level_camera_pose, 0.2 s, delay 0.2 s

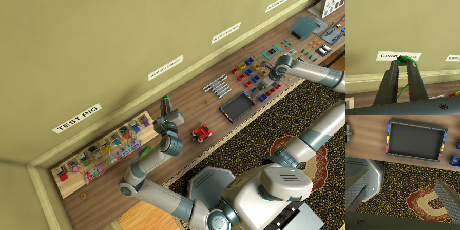R 555 951 575, 0 100 0, 81 0 58, 128. L -33 735 401, -11 32 94, 84 -47 26, 16. Base. Camera 1353, 0 92 40, 100 0 0
R639738394500600500581500558128 L492684350489532594584453526016 B500500500

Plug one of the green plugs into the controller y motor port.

L473684327491523597583449520000
